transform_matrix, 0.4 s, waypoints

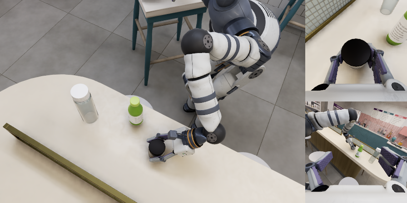R 314 -99 260, 22 97 -7, 91 -18 36, 120. L 471 416 36, 75 -19 -64, -24 -97 0, 56. Camera 576 695 892, -15 -48 -87, -96 27 2
right matrix: -0.343 0.914 0.217 0.314 0.143 -0.177 0.974 -0.099 0.929 0.365 -0.070 0.260; gripper: 0.120
left matrix: 0.619 -0.241 0.748 0.471 -0.153 -0.971 -0.186 0.416 0.770 0.001 -0.638 0.036; gripper: 0.056

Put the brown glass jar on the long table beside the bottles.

left matrix: 0.621 -0.241 0.746 0.471 -0.153 -0.970 -0.186 0.416 0.769 0.001 -0.639 0.035; gripper: 0.084
